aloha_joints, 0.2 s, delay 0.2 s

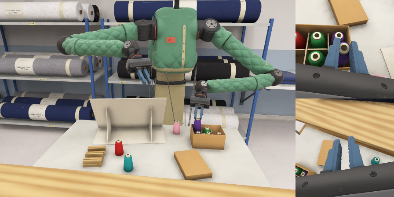R joints 72 64 -76 125 -136 49 49, 774 -225 410, 74 35 -58, 43 -90 0, 14. L joints 44 47 -84 131 -3 -68 -105, 604 70 153, 76 -26 -59, -32 -95 0, 18. Torso joints 849. Base. Camera 1626 -235 653, -93 2 -36, 2 100 0
[0.767, 0.825, -1.471, 2.285, -0.060, -1.193, -1.831, 0.16, 1.250, 1.113, -1.334, 2.182, -2.380, 0.857, 0.849, 0.13, 0.849, 0.000, 0.000, 0.000]

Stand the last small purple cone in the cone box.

[0.718, 0.811, -1.490, 2.217, -0.132, -1.137, -1.802, 0.00, 1.250, 1.113, -1.334, 2.181, -2.380, 0.857, 0.849, 0.13, 0.849, 0.000, 0.000, 0.000]
